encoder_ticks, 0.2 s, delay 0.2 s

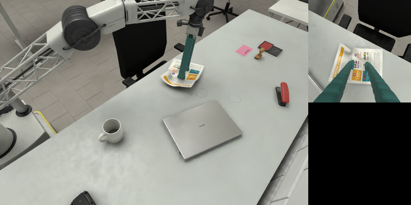R joints -67 56 35 0 89 -134, 503 1036 781, -1 0 -100, -36 93 0, 60. Torso joints 185. Camera 943 306 1535, -41 45 -79, 70 71 4
1288,2689,2447,2051,3059,521,60,185

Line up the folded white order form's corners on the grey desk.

1288,2688,2453,2051,3053,521,60,185
